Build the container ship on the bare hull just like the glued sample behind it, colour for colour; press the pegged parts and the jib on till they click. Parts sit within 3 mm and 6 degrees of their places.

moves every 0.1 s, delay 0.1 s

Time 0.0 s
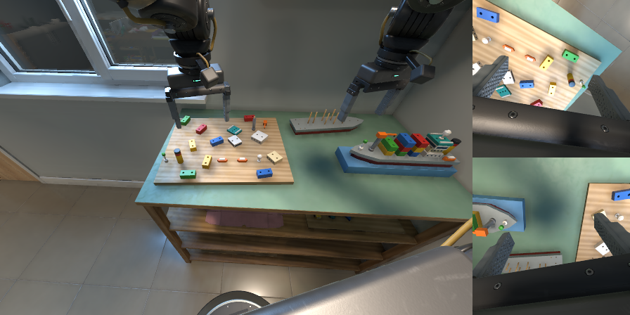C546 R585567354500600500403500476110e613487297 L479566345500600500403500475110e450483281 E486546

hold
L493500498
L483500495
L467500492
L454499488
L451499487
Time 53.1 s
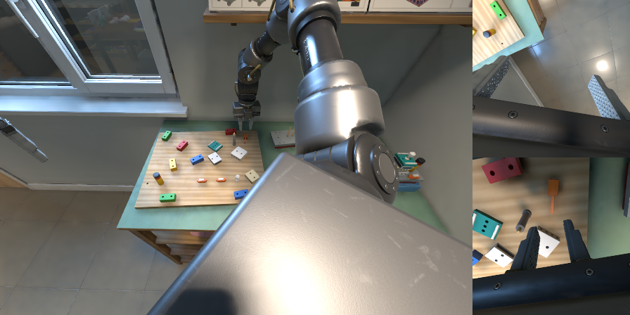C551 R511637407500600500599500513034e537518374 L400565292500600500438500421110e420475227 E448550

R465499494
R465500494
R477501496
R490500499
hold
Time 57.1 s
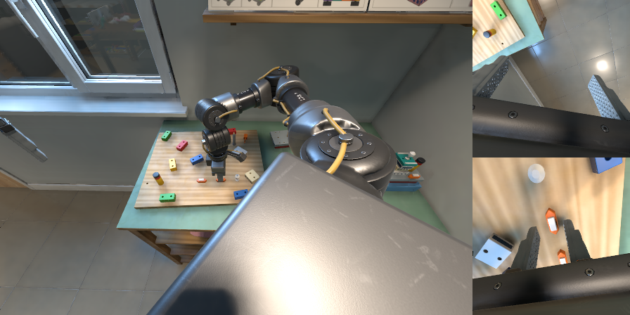C551 R485652352500600501502501400034e535569378 L400565292500600500438500421110e420475227 E448550

R499519500500497500500e498500500
R500520500500498500500e495501499
R501516500e497503499
R501509500
hold
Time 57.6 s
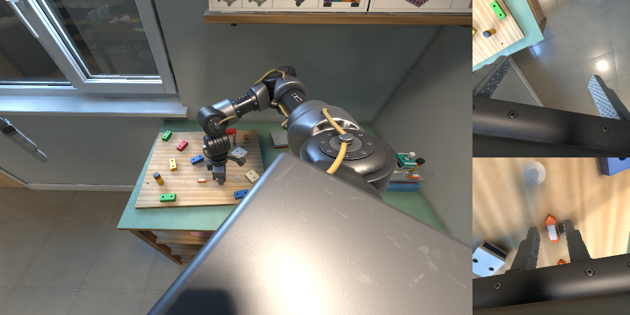C551 R485659352500600501504501400034e535570378 L400565292500600500438500421110e420475227 E448550

hold
hold
R500500499500500500474
hold
hold
hold
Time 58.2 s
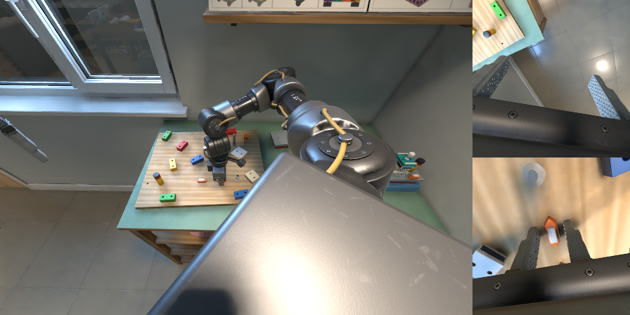C551 R485660352500600501504501400034e535571378 L400565292500600500438500421110e420475227 E448550

hold
hold
R500499501
R500491501e500491502
R500481501e498479504
R502470503e499468505
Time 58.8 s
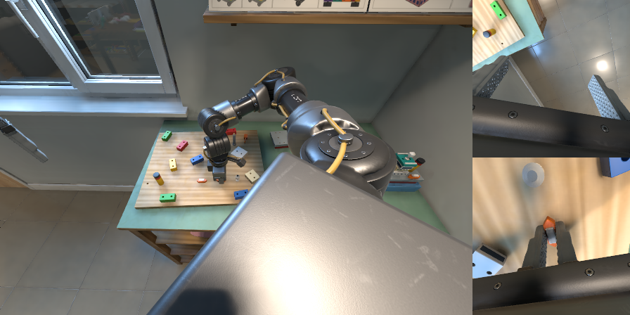C551 R485660352500600500504500400014e535570378 L400565292500600500438500421110e420475227 E448550

R505465505e503462505
R515471515e518461504
R526482526500499500500e532469501
R539493539e550480498
R547499547500498500500
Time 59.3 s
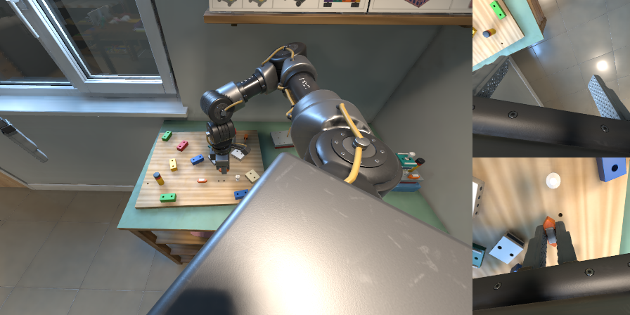C550 R490647357500600501504501400014e541554380 L400565292500600500438500421110e421475228 E448550

R552501552
R553501553500498500500
R553501552500498500500
R552501552501497499500
R552501553
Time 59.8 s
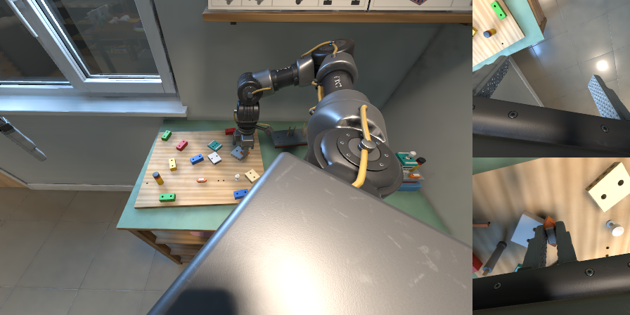C551 R510646377500600500507500400014e568552374 L400564292500600500438500421110e420475227 E448550

R553501553501498499500
R553501554500498500500
R552501553500498500500
R550501551501498500500
R547501547
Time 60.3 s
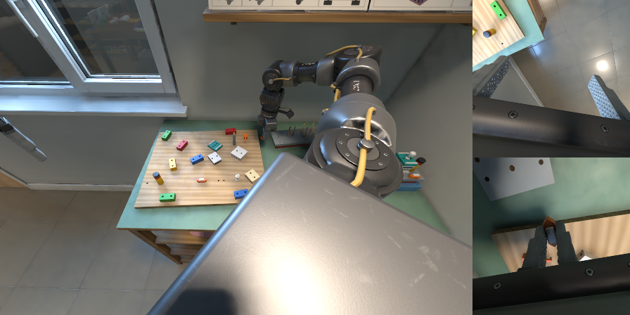C551 R535647402500600499511500401014e580553369 L400564292500600500438500421110e421475227 E448550

R537500538e494498504
R527500529501499499500
R515500517
R506500508
hold
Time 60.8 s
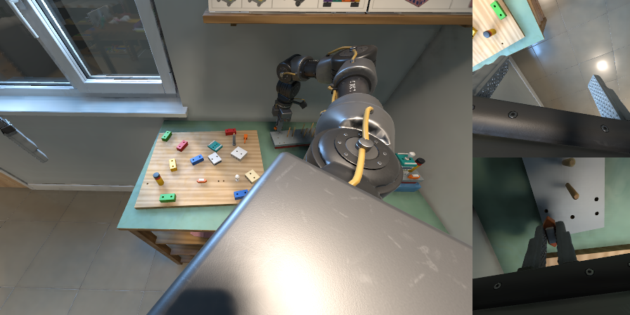C551 R554648421500600500513500401014e578554370 L400565292500600500438500421110e420475227 E448550

hold
hold
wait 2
R499501500
hold
hold
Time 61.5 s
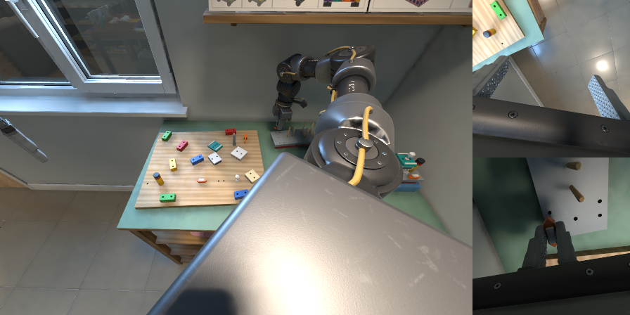C551 R554648422500600501513501401014e577554371 L400565292500600500438500421110e420475227 E448550

hold
R502507499
R503514499
R503517499500499500500
R500513500
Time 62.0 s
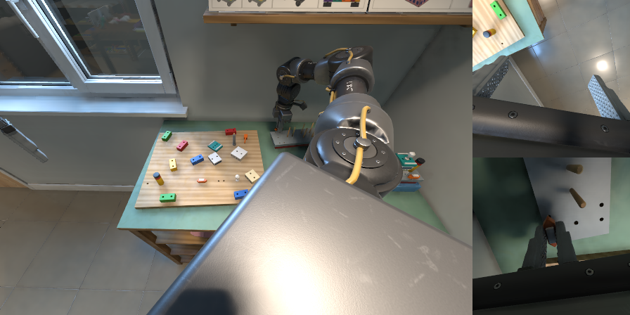C551 R555651421500600500513500401014e577555371 L400565292500600500438500421110e420475227 E448550

R499511500
R500510500
R500510499
R500510499
hold
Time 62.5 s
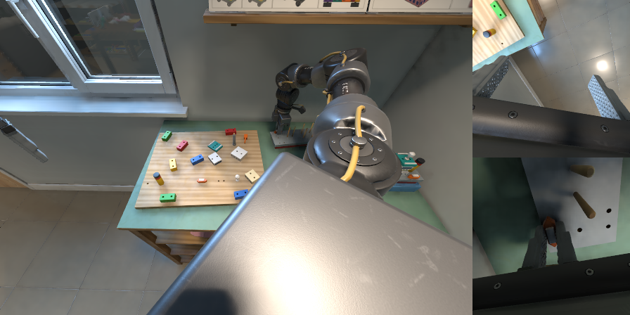C550 R555656422500600501513501401014e575556372 L400565292500600500438500421110e420475228 E448550

R500508499
R500504499
R500501499
R500500499
hold
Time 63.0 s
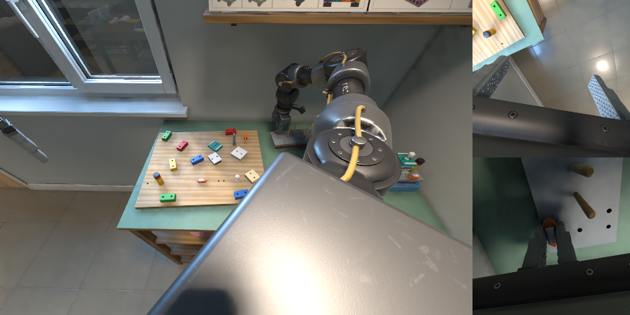C551 R555656421500600501514501401014e575556371 L400565292500600500438500421110e420475227 E448550

hold
hold
hold
R500500499499500500520
hold
hold
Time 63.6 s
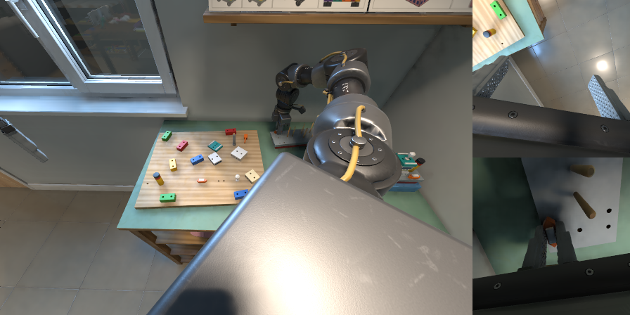C551 R555656421500600500514500401014e575556371 L400565292500600500438500421110e420475227 E448550

hold
hold
hold
R499493500
R498482500
R489473497501500501500
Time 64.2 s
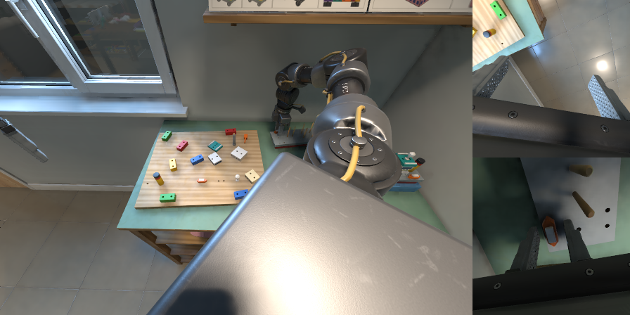C551 R555655421500600500514500401034e575556371 L400565292500600500438500421110e420475227 E448550

R475471492501500502500
R455473486500500503500
R439477481499501504500
R427480478
R423482477499500500500e465490514
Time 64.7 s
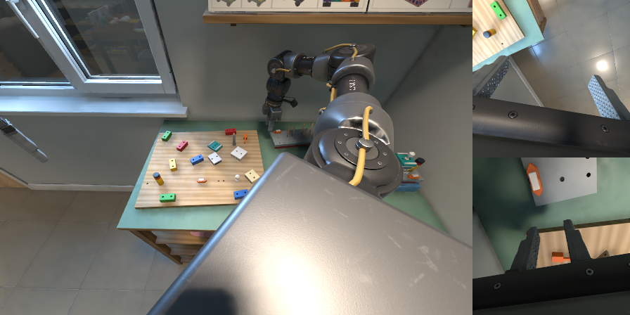C550 R537643416496600501513501401034e576553371 L400565292500600500438500421110e420475227 E448550

R424484477499500498500
R427487477500500497500
R437492480500500497500e450489512
R451497484e456490508
R469500491
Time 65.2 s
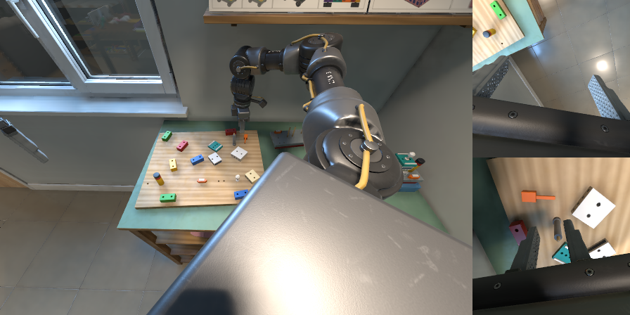C551 R504637406500600501513501401034e557549378 L400565292500600500438500421110e420475227 E448550

R486501495
R496500498
hold
hold
R499508501
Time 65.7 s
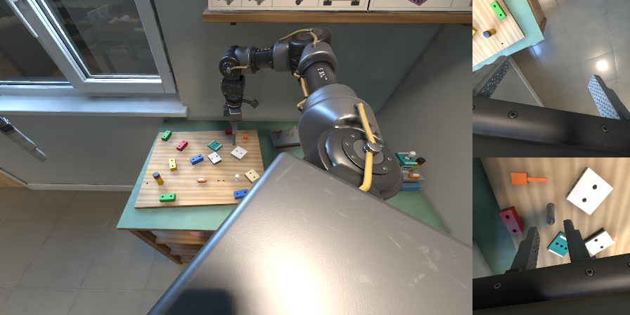C551 R498636404500600500513500401034e549547379 L400564292500600500438500421110e420475227 E448550

R499517502
R499528502
R500532501
R500532500
R500528500
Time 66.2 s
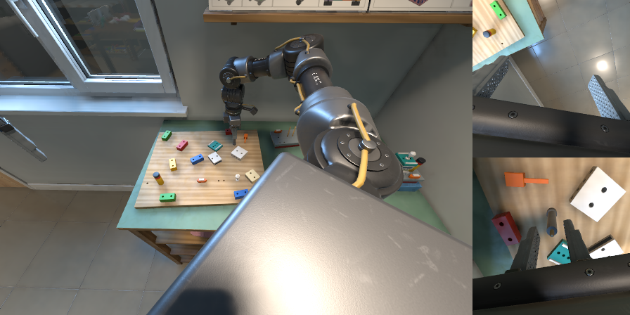C551 R498645405500600500513500401034e547551379 L400565292500600500438500421110e421475227 E448550

R500522500
R500516500
R500509500
hold
hold
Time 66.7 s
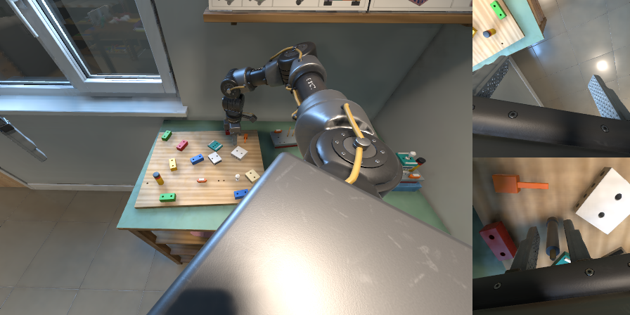C551 R498655405500600500513500401034e545556379 L400565292500600500438500421110e421475227 E448550

hold
hold
hold
R500500499500500500473
hold
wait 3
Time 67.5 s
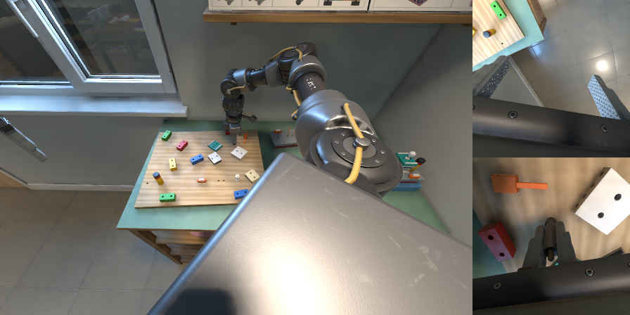C551 R498655405500600500513500401013e545556379 L400565292500600500438500421110e421475227 E448550

hold
R501494500
R501484500
R504473501
R511466502
R525467503499500505500
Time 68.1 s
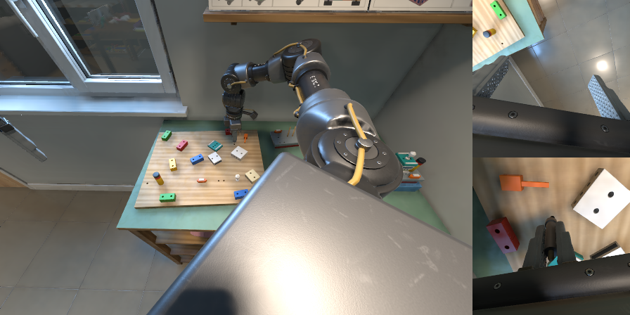C551 R499649405499600500513501401013e547554379 L400565292500600500438500421110e421475227 E448550

R541472504498500512500
R556478506497500518500
R564481508498500522500
R568481510500500519500
R570481510503501511500
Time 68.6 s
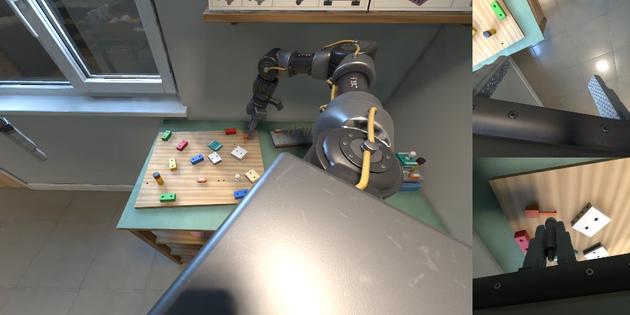C551 R521637408477597498513501401013e576551371 L400564292500600500438500421110e420475227 E448550

R570481510505501504500
R571482510505501500500
R572486510505501499500
R574491511504501499500e525497478
R576497511504501497500e520490482
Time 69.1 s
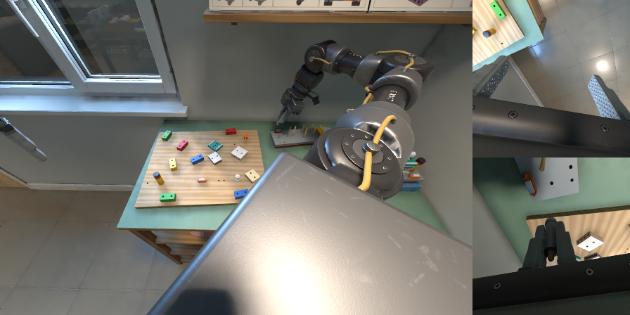C551 R554629413470595505511509401013e600553356 L400565292500600500438500421110e421475227 E448550

R577499511503501494500e512485489
R577501510501500490500
R577501509499500486500
R572503509497500484500
R565506508496501485500
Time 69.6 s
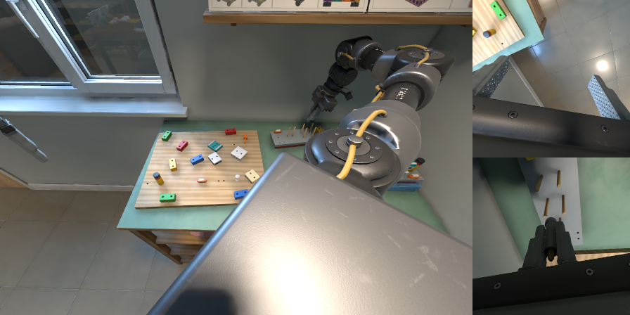C550 R590629417482598507512509401013e604549352 L400565292500600500438500421110e420475227 E448550

R556509507495501487500
R543516504496500490500
R531523502497500494500
R524525503498500496500e458529527
R522523505499500496500e464528520
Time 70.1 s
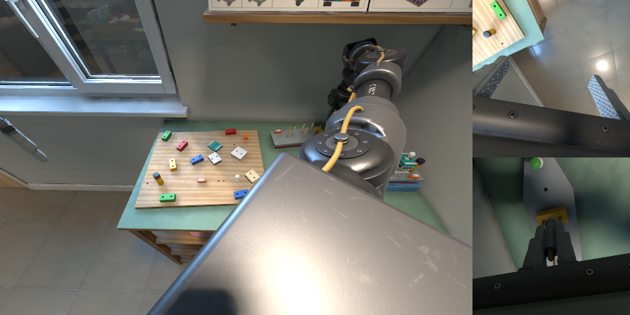C551 R611634419497600501513502401013e591553363 L400565292500600500438500421110e420475227 E448550

R520520506e481522509
R515518503e497514500
R509511500
hold
hold
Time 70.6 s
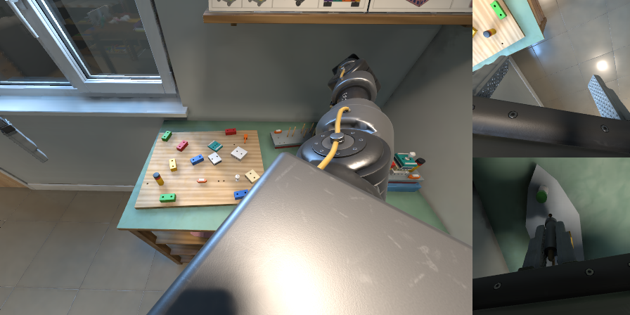C551 R619644420500600500513500401013e582562367 L400565292500600500438500421110e420475227 E448550

hold
hold
R500500500
R500503500
R500510500
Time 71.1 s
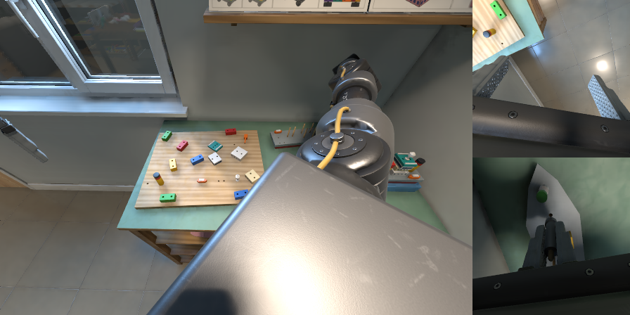C551 R620644420500600500513500401013e582562367 L400565292500600500438500421110e420475227 E448550

R499516501
R499516501
R499513501
R500511500
R500510500
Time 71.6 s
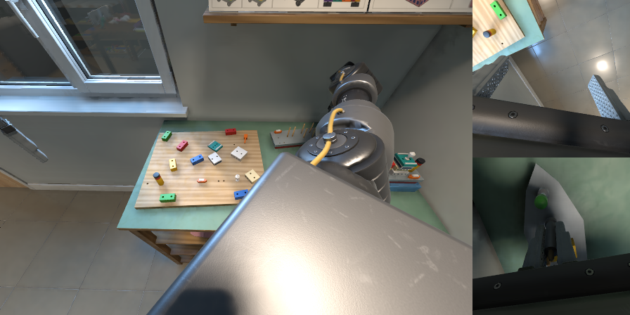C551 R619650421500600500513500401013e583564367 L400565292500600500438500421110e420475227 E448550

R500510500
R500510500
R499511500
R499509500
R499504500
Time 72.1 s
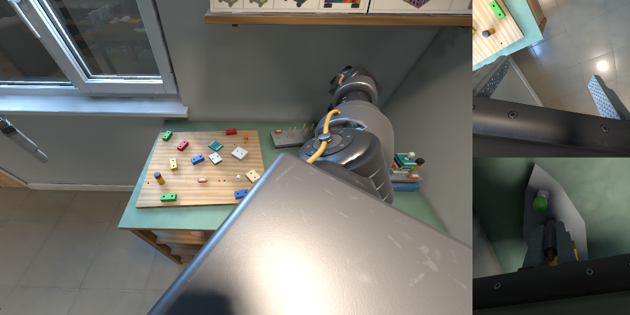C550 R620652421501600501512501401013e584565367 L400565292500600500438500421110e421475228 E448550

R499501500
hold
hold
hold
R500499500
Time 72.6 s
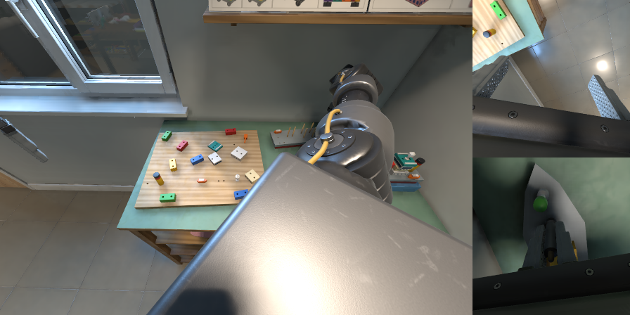C550 R619652421500600501513501401013e584565366 L400565292500600500438500421110e421475227 E448550

hold
hold
hold
R500500500500500500540
R500500500500500500540
R500500500500500500540
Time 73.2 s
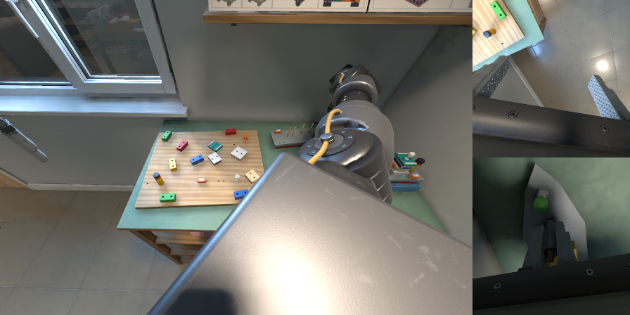C551 R619652421500600500513500401016e583565366 L400565292500600500438500421110e420475227 E448550

R500499499500500500540
R500499499500500500530
hold
hold
hold
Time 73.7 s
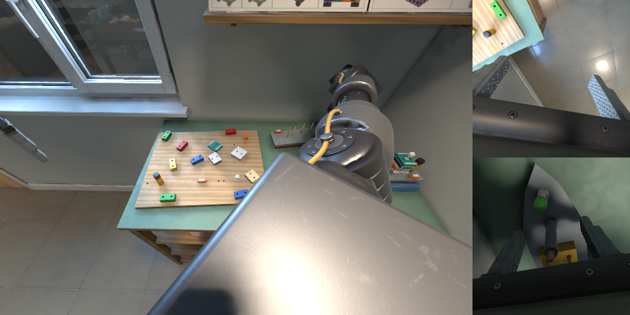C551 R619652421500600500513500401075e583565366 L400565292500600500438500421110e420475227 E448550

hold
Re503496499
Re505493497
hold
Re504494498
R500495500
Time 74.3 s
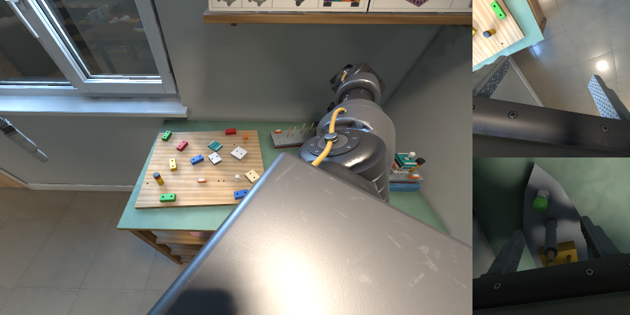C551 R619651421500600500513500401075e584563366 L400565292500600500438500421110e420475227 E448550

R499485501
R499472501e495492504
R498458500
R494455498
R486465497501502501500
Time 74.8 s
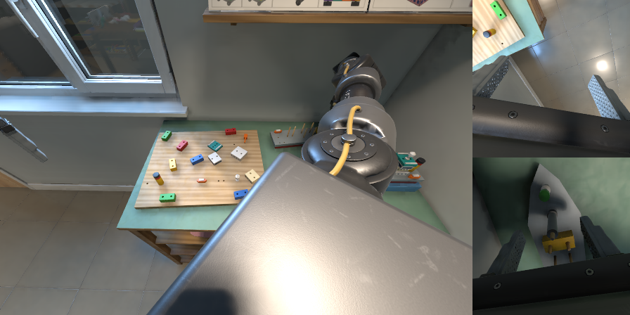C551 R619640421500600501513500401075e583560367 L400565292500600500438500421110e420475227 E448550

R479479494500503502500e510481495
R473489492500504504500
R468493492500504505500
R465495492502505505500
R463497492503505505500e535501473
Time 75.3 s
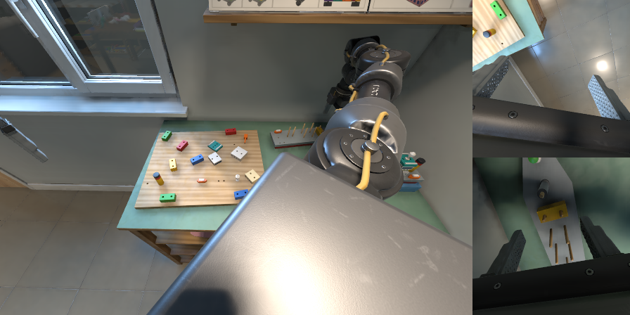C551 R608632419496600502507502400075e591553363 L400565292500600500438500421110e420475227 E448550

R452499491502508506500e528498476 Le500500500
R436501489501511508500e520493481
R425504484499514507500e512491489
R420502482497516505500e501490499 Le501500499
R422505482495517503500e489494510
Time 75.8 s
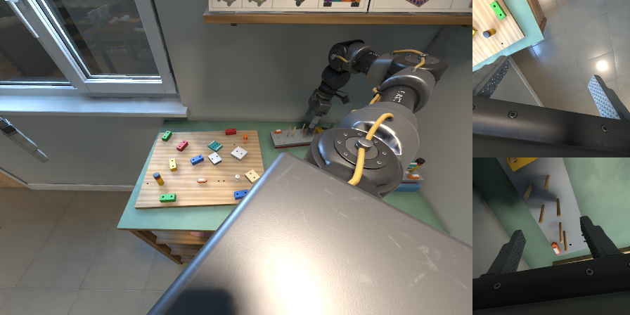C551 R586632415489599506494505400075e603552352 L400565292500600500438500421110e420475227 E448550

R424507482494517502500
R422505483495518503500
R423505482494518502500
R424503482494518501500
R424503482494517501500
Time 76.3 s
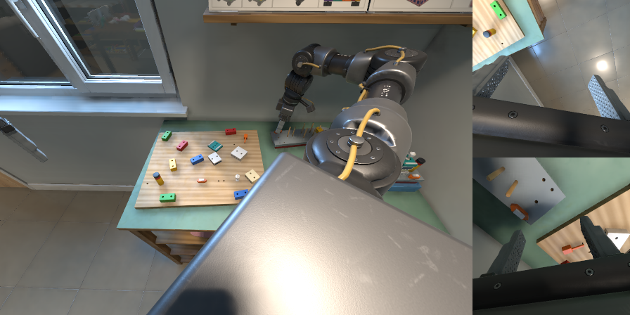C551 R546634406486599502463497407075e596551359 L400565292500600500438500421110e420475227 E448550

R425503483495517499500
R425504483496517497500e446503529 Le499500500
R426505484497516494500e437501529
R426506484498515492500e427495528
R428507484499513492500e422489524
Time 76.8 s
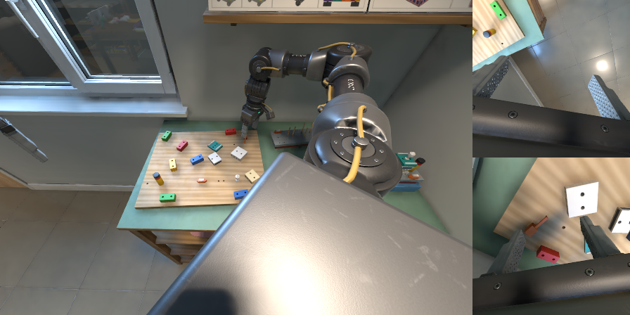C551 R512636399491600499439494421075e573553372 L400565292500600500438500421110e420475227 E448550

R431506486501511493500e422482517
R444504488502508495500e437483510
R458503491501506498500e453491504
R476501494
hold
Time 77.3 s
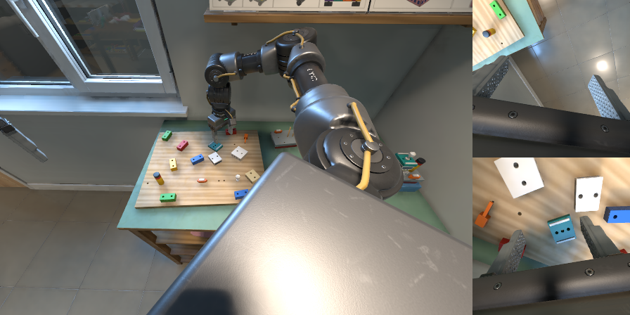C551 R485638393500600500428500431075e542547380 L400565292500600500438500421110e421475227 E448550

R499500499500500500500
hold
hold
hold
hold
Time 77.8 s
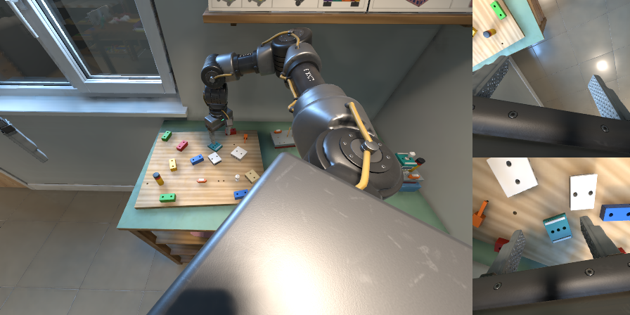C551 R484638393500600500428500431075e538547380 L400565292500600500438500421110e420475227 E448550

hold
R501499500
hold
hold
hold
B500500501
